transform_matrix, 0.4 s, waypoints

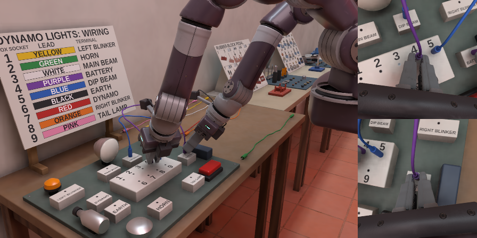R 440 222 63, 56 20 -80, 34 -94 -1, 10. L 472 352 71, 50 -29 -82, -50 -87 0, 11. Base. Camera -45 954 468, 55 -77 -34, -81 -58 0
right matrix: 0.759 0.335 0.558 0.440 0.267 -0.942 0.203 0.222 0.594 -0.005 -0.804 0.063; gripper: 0.010
left matrix: 0.710 -0.499 0.497 0.472 -0.407 -0.867 -0.288 0.352 0.574 0.002 -0.819 0.071; gripper: 0.011
base: 0.000 0.000 0.000

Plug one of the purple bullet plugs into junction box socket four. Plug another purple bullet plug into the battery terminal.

right matrix: 0.764 0.337 0.550 0.440 0.270 -0.941 0.202 0.222 0.586 -0.006 -0.810 0.051; gripper: 0.000
left matrix: 0.716 -0.498 0.489 0.471 -0.407 -0.867 -0.286 0.352 0.567 0.005 -0.824 0.060; gripper: 0.000
